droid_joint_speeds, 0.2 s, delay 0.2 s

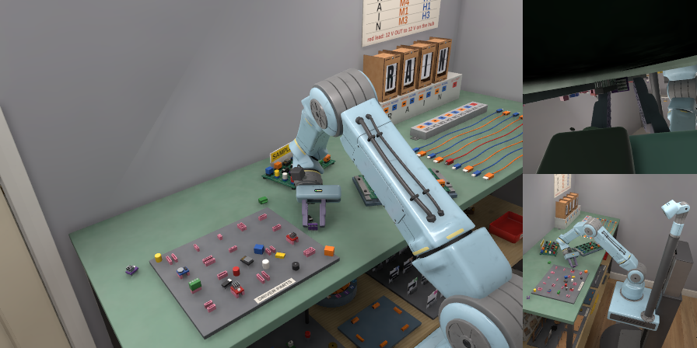R joints 3 49 -18 88 -11 120 -31, 509 -40 16, -58 54 -61, -68 -74 0, 28. Torso joints 437. Base. Camera -110 469 577, 75 -47 -47, -57 -82 -8

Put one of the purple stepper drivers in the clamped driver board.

[0.01, 0.00, 0.00, 0.00, 0.00, 0.00, -0.01, 0.61, 0.000, 0.000, 0.000, 0.00]
